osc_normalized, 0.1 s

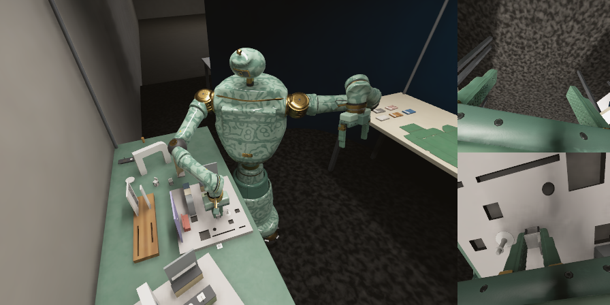R 525 -85 39, -1 0 -100, 50 -86 0, 21. L 313 453 367, 20 16 -97, -60 80 0, 110. Base. Camera 1137 138 908, -76 -19 -62, -21 98 -5

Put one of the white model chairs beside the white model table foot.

[0.000, 0.000, 0.000, 0.000, 0.000, 0.000, 0.40, 0.000, 0.000, 0.000, 0.000, 0.000, 0.000, -1.00, 0.000, 0.000, 0.000]
